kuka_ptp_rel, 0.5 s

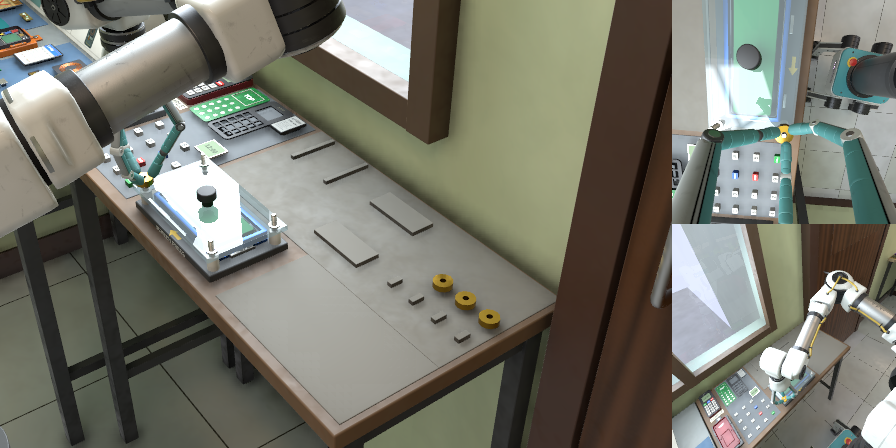R joints 113 2 -100 120 99 -74 -46, 371 166 63, 0 0 -100, -95 33 0, 15, tips 0 -12 197, 14 5 197, -10 9 197. Torso joints 260. Base. Camera 42 -926 782, 42 69 -59, 86 -51 1

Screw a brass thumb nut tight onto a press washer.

PTP_REL {A1 2.28, A2 -0.56, A3 -0.65, A4 -0.01, A5 1.46, A6 1.29, A7 29.13}
GRIP(0.0)
SET_torso({t1 -4.4})
